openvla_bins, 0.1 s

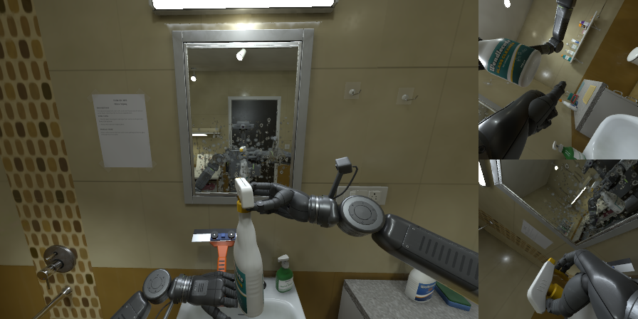R 17 88 365, -97 6 -23, -24 -19 95, 56, tips 14 9 124, 23 79 125, 5 81 125, -10 43 56, -22 41 51. L -13 419 464, 69 60 41, -72 54 43, 0, tips 69 -93 79, 22 -46 75, 5 -40 69, -11 -40 69, -29 -50 79. Base. Head 18 11. Camera 1544, 0 -98 -20

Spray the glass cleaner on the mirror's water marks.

128 128 128 128 128 128 108 127 127 129 128 129 129 128 128 128 128 128 128 128 128 128 128 128 128 128 128 128 0 128 128 128 128 128 128 128 128 128 128 128 128 128 128 128 128 128 128 128 128
